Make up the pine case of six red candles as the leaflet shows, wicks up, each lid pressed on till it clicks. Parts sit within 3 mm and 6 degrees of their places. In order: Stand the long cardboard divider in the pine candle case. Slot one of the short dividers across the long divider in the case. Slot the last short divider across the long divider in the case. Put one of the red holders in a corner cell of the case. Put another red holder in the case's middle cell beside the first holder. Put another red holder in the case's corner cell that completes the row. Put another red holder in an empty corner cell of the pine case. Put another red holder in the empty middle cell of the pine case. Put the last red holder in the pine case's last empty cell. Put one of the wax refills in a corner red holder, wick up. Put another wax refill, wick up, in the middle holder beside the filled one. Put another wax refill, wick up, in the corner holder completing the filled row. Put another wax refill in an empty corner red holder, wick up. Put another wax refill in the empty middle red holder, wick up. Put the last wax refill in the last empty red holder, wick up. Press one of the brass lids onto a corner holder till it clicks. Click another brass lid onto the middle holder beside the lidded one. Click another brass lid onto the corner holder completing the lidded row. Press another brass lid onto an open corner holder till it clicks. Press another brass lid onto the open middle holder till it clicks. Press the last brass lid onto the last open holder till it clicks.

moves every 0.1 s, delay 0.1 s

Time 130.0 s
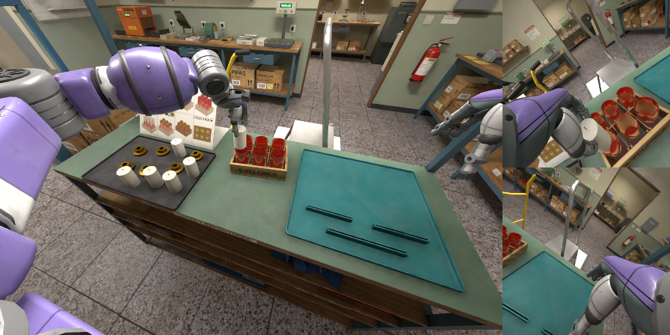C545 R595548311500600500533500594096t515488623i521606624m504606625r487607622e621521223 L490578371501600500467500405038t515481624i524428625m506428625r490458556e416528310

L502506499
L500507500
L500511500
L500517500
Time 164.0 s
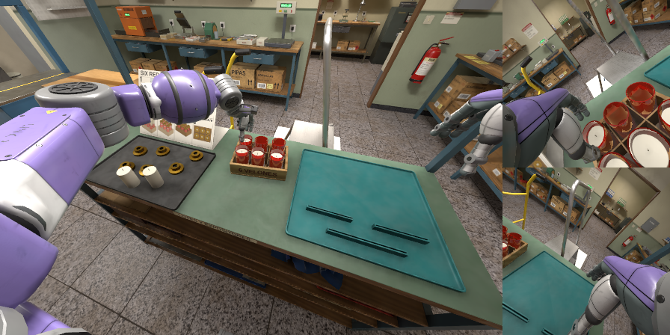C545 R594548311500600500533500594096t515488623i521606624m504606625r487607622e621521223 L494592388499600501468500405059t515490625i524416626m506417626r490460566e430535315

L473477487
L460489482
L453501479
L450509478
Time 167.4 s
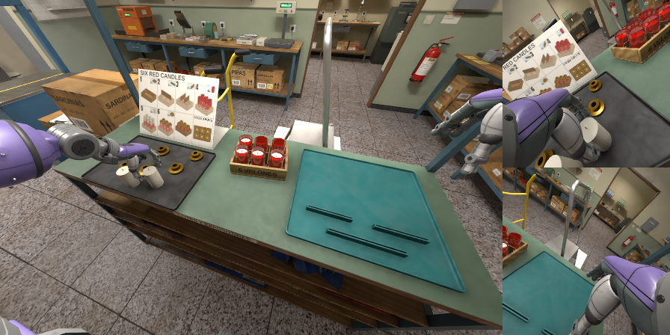C545 R594548311500600500533500595096t515488623i521606624m504606625r487607622e621521223 L410606350500600499468500405055t515489625i524418626m506419626r490460566e378529263

Lt500496500i500505500m500505500
Lt500496500i500505500m500506500
Lt500496500i500506500m500506500
Lt500496500i500506500m500506500
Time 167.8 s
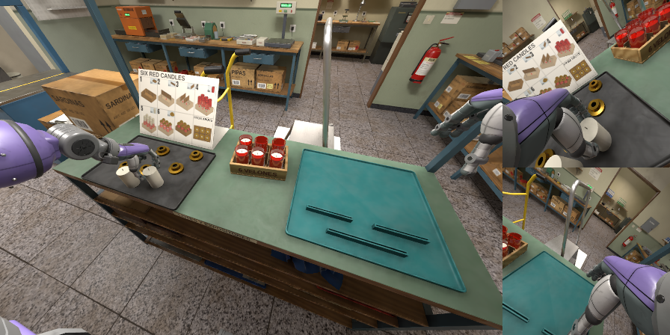C545 R594548311500600500533500594096t515488623i521606624m504606625r487607622e621521223 L410606350500600499468500405044t515484625i524424626m506426626r490460566e378529263

Lt500495500i500507500m500503500
Lt500500499i500504500m500500499
Lt500495499i500503499m500503499
Lt501489498i499504498m500505498r500500497
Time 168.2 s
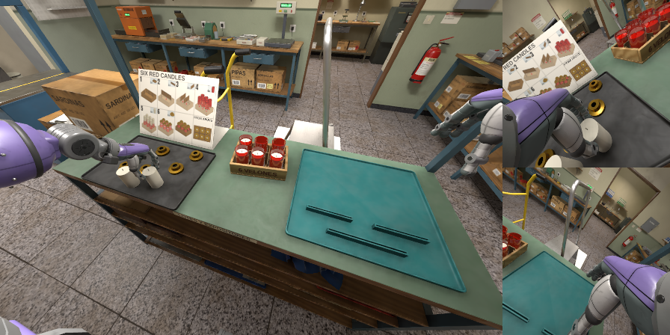C545 R594548311500600500533500594096t515488623i521606624m504606625r487607622e621521223 L410606350500600499468500405041t515484625i524428626m506428625r490460566e378529263

Lt501491499i499503499m500504499
Lt501490499i499504499r500500497
Lm500504499r500500497
L500494500r500500497
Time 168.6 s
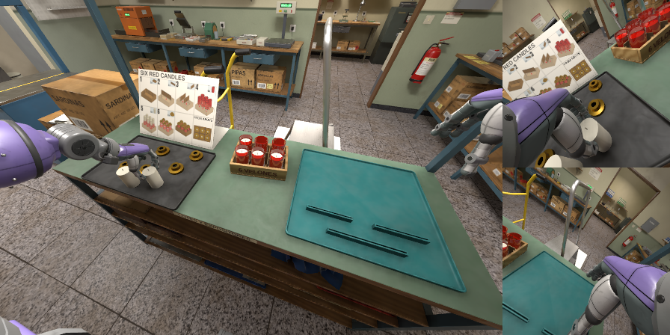C545 R594548311500600500533500594096t515488623i521606624m504606625r487607622e621521223 L410606350500600499468500405039t515482624i524428625m506428625r490460562e378529263

L502485501
L510476504r500500497
L524472508
L537474513t501489498i500506499m500505498r500499497
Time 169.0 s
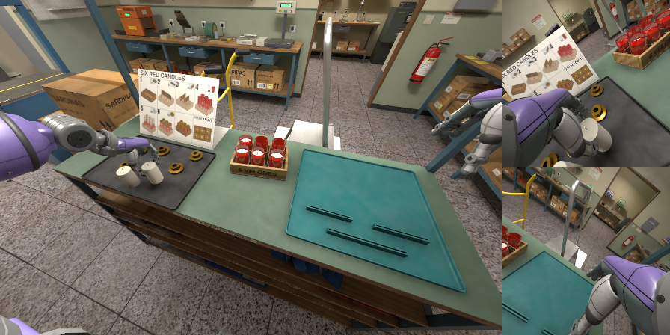C545 R594548311500600500533500594096t515488623i521606624m504606625r487607622e621521223 L413598351500600499469500405039t515482624i524428625m506428625r490460559e377528262

L545481516500501500500t501488498m500506498
L550483518t501487498i499507499
L549484518r500499499
L550484518e519500537
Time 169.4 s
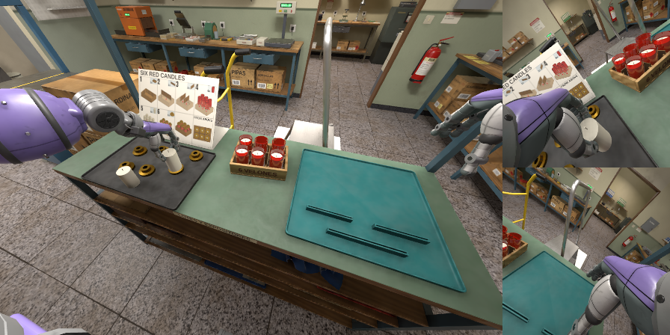C545 R594548311500600500533500594096t515488623i521606624m504606625r487607622e621521223 L433590358500600500468500405039t515482624i524428625m506429625r490459557e381530272

L549484518r500499499
L551482519
L550485517
L551484518
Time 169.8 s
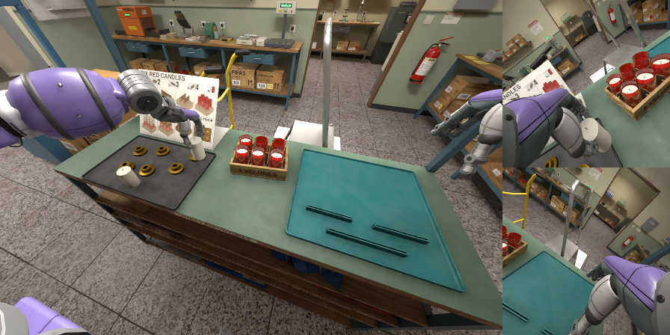C545 R594548311500600500533500594096t515488623i521606624m504606625r487607622e621521223 L455583366500600499468500405039t515482624i524428626m506429625r490458556e391530288

L549486517
L549489517e537494531
L552491519
L552493519
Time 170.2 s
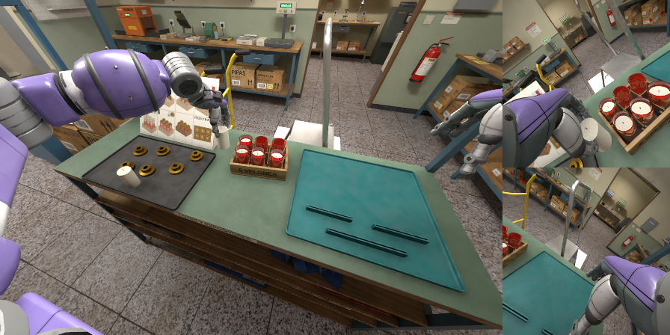C545 R595549311500600500533500594096t515488623i521606624m504606625r487607622e621521223 L479578375500600499468499405039t515482624i524428626m506429625r490458556e410528307

L553497518
L549499518
L547499517
L539501513e539498512
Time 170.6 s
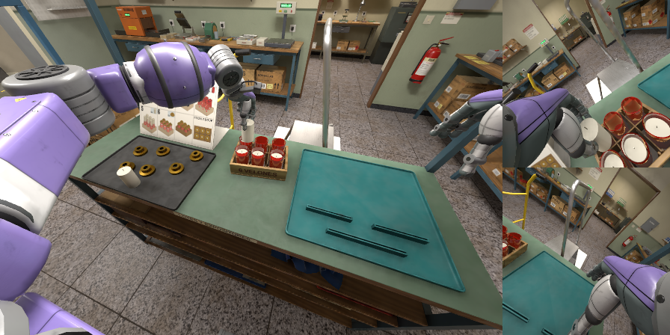C545 R595549311500600500533500594096t515488623i521606624m504606625r487607622e621521223 L499577382500600499468499405039t515482624i524428626m506429625r490458556e426528314

L528505509
L514505506
L506502503
hold
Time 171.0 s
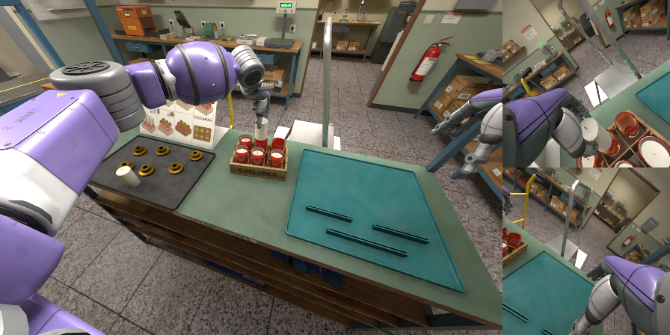C545 R594548311500600500533500595096t515488623i521606624m504606625r487607622e621521223 L509578385500600499468499405039t515482624i524428626m506429625r490458556e439528318

hold
hold
hold
L500504501
L501509501
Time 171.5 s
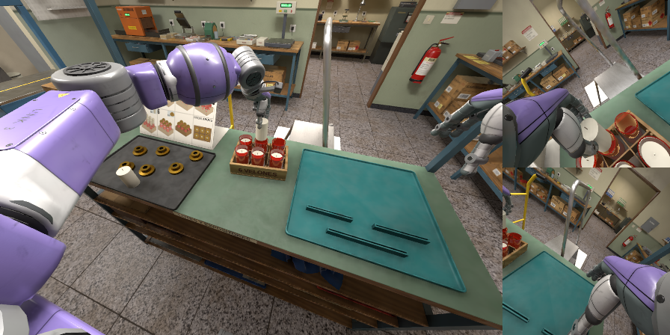C545 R594548311500600500533500595096t515488623i521606624m504606625r487607622e621521223 L509578385501600500468500405039t515482624i524428626m506429625r490458556e439528318

L501511500
L500512500
L500515500
L500521500
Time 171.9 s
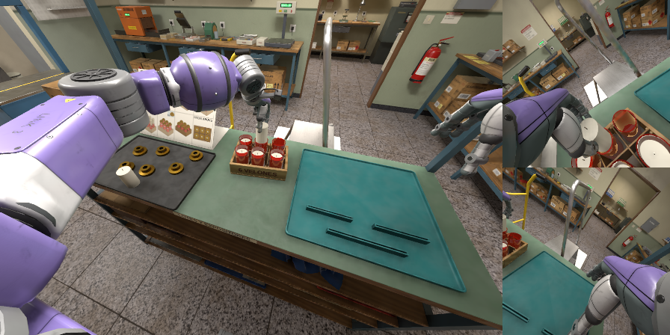C545 R594548311500600500533500594096t515488623i521606624m504606625r487607622e621521223 L509583385501600500468500405039t515482624i524428626m506429625r490458556e440531318

L500523500
L500521500
L500516500
L500511500
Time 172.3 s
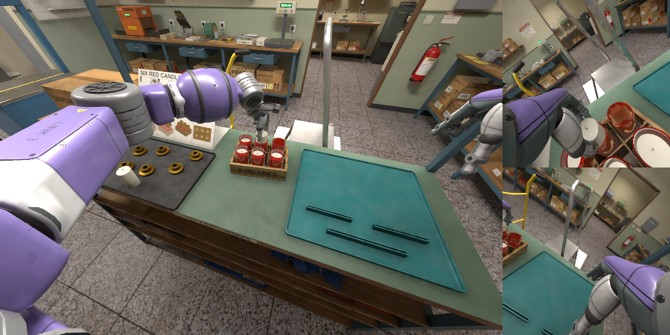C545 R594548311500600500533500594096t515488623i521606624m504606625r487607622e621521223 L510593385501600499468500405039t515482624i524428626m506429625r490458556e441535318

L500506500
L500502500
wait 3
L500500499t500494499i500503499m500503499
Lt499500500i500501500m500501500
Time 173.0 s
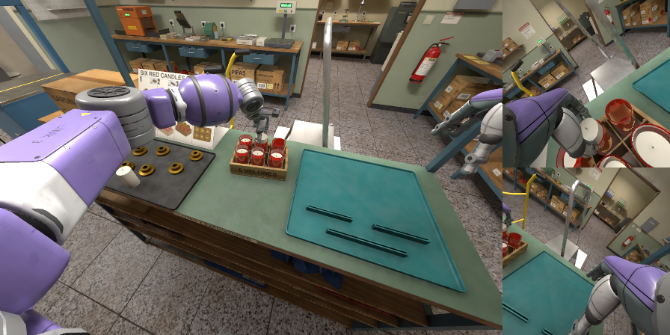C545 R594548311500600500533500594096t515488623i521606624m504606625r487607622e621521223 L510595385501600500468500405039t515482624i524428626m506429625r490458556e441537318

L500500500t500501500i500499500m500499500
Lt500501500i500498500m500498500
Lt500502500i500497500m500497500
Lt500503500i500497500m500497500
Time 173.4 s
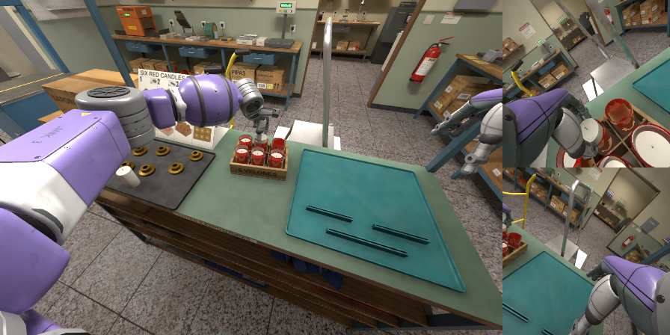C545 R594548311500600500533500594096t515488623i521606624m504606625r487607622e621521223 L510595385501600500468500405042t515484624i524427626m506427625r490458556e441537318

Lt500508500i500490500m500491500r500501504
Lt500505500m500491500r500502506
Li500494500r500503507
Lr500501506
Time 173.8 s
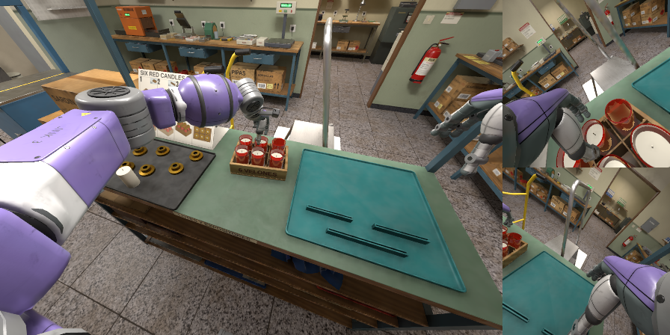C545 R594548311500600500533500594096t515488623i521606624m504606625r487607622e621521223 L510595385501600500468500405056t515490624i524418626m506419625r490459559e441537318

Lr500500504
hold
L500494500e499494500
L500484500r500500501e498489500
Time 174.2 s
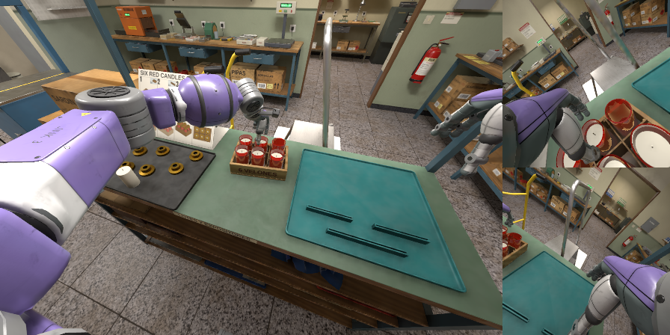C545 R594548311500600500533500594096t515488623i521606624m504606625r487607622e621521223 L510595385501600500468500405059t515490624i524417626m506417625r490460565e441536318

L492476498e489487499
L479474494e475487495
L464481490e463491491
L455494487e455496486
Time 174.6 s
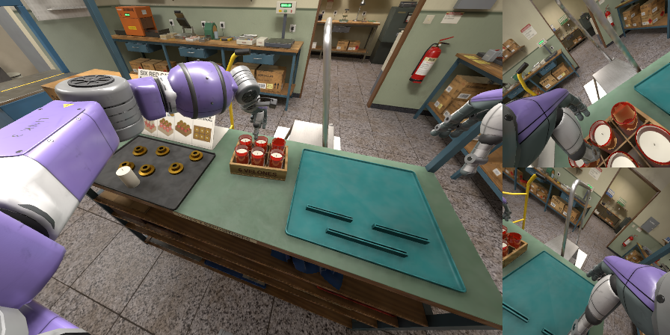C545 R594548311500600500533500595096t515488623i521606624m504606625r487607622e620521223 L505586384501600500468500405059t515490624i524417626m506417625r490460566e435532317

L448504485499500500500e452500482
L449506485e454501479
L449505485e456501476
L449507484e459501474
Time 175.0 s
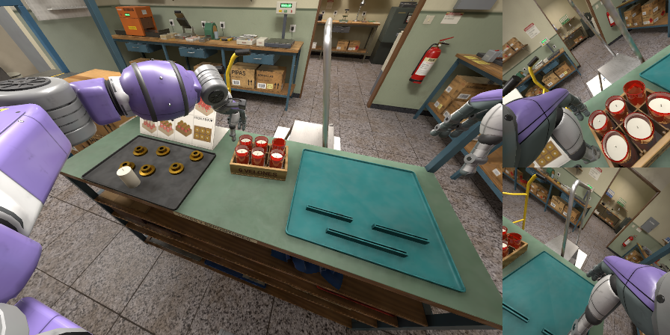C545 R595548311500600500533500595096t515488623i521606624m504606625r487607622e621521223 L484586378501600500468500405059t515490624i524417626m506417625r490460566e416531310

L449505485
L447506485
L448506485
L448506484
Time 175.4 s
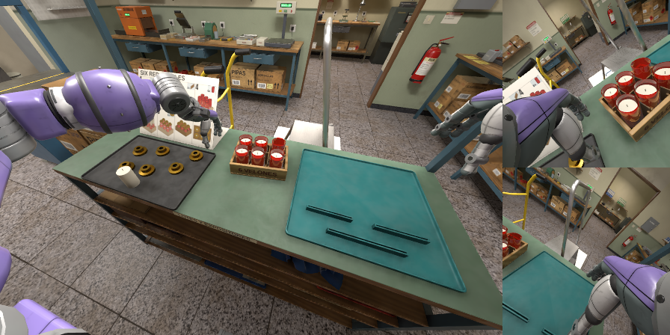C545 R594548311500600500533500595096t515488623i521606624m504606625r487607622e621521223 L462588371501600500468500405059t515490624i524417626m506417625r490460566e399531297

L449506485
L448506485
L447506485
L448506484
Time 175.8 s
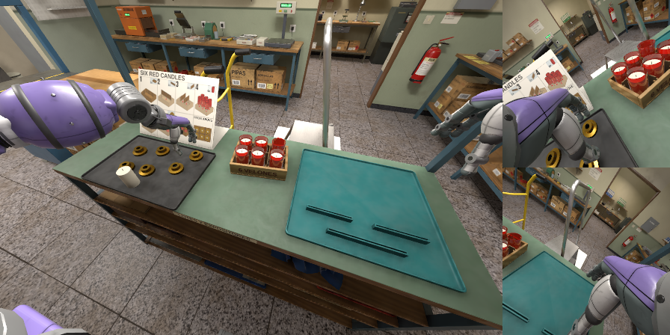C545 R594548311500600500533500595096t515488623i521606624m504606625r487607622e621521223 L437591364501600500468500405059t515490624i524417626m506417625r490460566e384531279

L449506485
L448505485
L448505485
L450505485
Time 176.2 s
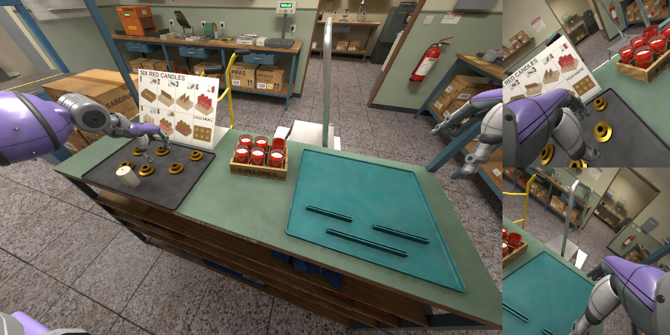C545 R594548311500600500533500595096t515488623i521606624m504606625r487607622e621521223 L417593358501600500468500405059t515490624i524417626m506417625r490460566e379529268

L449506485
L452506486e494502481
L463508489e497503487
L474509493
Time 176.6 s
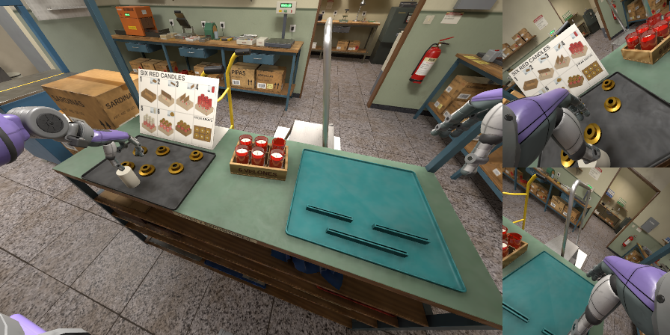C545 R594548311500600500533500595096t515488623i521606624m504606625r487607622e621521223 L395596352501600499468500405059t515490624i524417626m506417625r490460566e377528259

L486509496500501501500
L494504499
L498502500
hold
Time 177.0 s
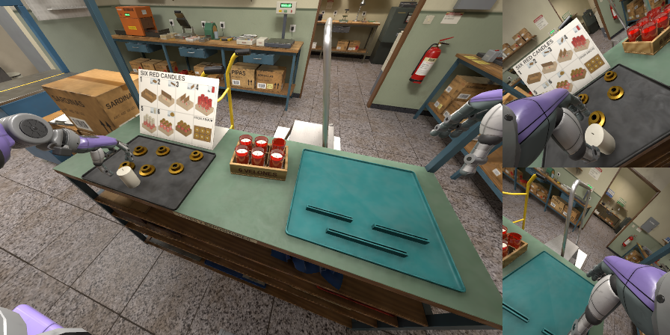C545 R594549311500600500533500594096t515488623i521606624m504606625r487607622e621521223 L388599350500600500467500406059t515490624i524417626m506417625r490460566e376529257

hold
hold
L500506500500499500500
L500513499
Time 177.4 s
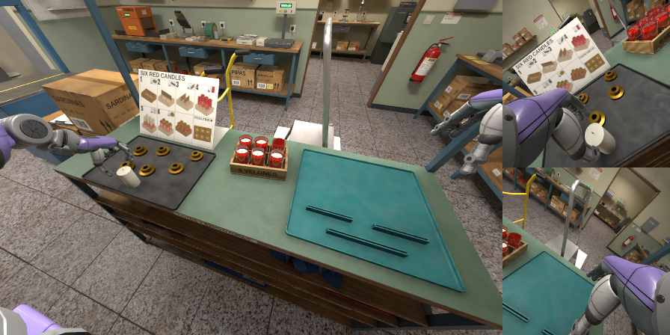C545 R594548311500600500533500594096t515488623i521606624m504606625r487607622e621521223 L388599350500600500467500406059t515490624i524417626m506417625r490460566e376529257

L500514499
L500512500
L500509501
L500505500
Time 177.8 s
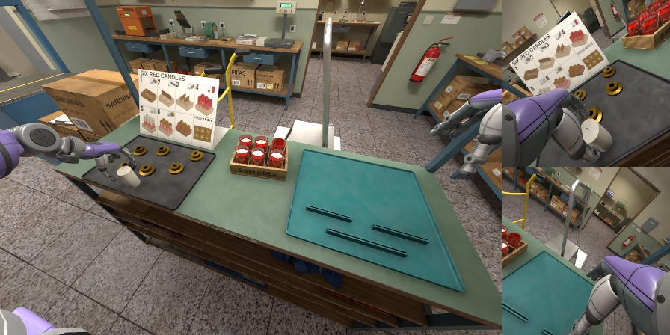C545 R594548311500600500533500595096t515488623i521606624m504606625r487607622e621521223 L388605350500600500468500405059t515490624i524417626m506417625r490460566e376529259

L500503500
hold
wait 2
Lt500495500i500505500m500505500
hold
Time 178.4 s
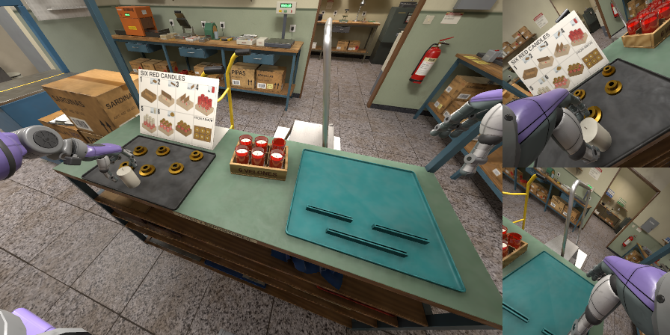C545 R594548311500600500533500594096t515488623i521606624m504606625r487607622e621521223 L388606350500600500468500405058t515490624i524417626m506417625r490460566e377529259

Lt500495500m500505500
Lt500496500i500505500m500505500
Lt500496500i500506500m500505500
Lt500496500i500506500m500505500
